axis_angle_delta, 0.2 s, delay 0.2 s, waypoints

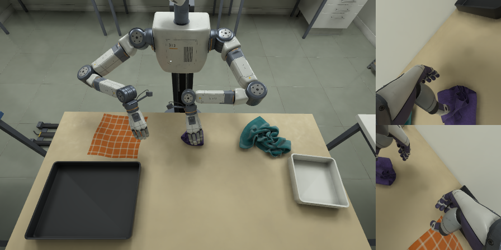R 490 -190 121, 3 2 -100, 90 43 4, 36, tips 15 22 124, 21 72 125, 4 73 125, -12 73 122, -27 75 109. L 489 65 89, 1 16 -99, -100 -9 -2, 80, tips 15 1 124, 21 -94 126, 4 -94 126, -13 -95 122, -27 -94 107. Base. Camera 1002 24 992, -54 1 -84, 0 100 2

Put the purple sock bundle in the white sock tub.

right position: 0.0 -0.1 0.0; gripper: 3.5; thumb: 0.0 0.0 0.0; index: 0.0 -0.1 0.0; middle: 0.0 0.0 0.0; ring: 0.0 0.1 0.0; little: 0.0 0.0 0.0
left position: 0.0 0.5 0.1; rotation: -1.00 -0.06 -0.01 4.7; gripper: 9.3; thumb: 0.0 0.6 0.0; index: 0.0 -0.6 0.0; middle: 0.0 -0.6 0.0; ring: 0.0 -0.7 0.0; little: 0.0 -0.7 -0.3
base: 0.0 0.0 0.0
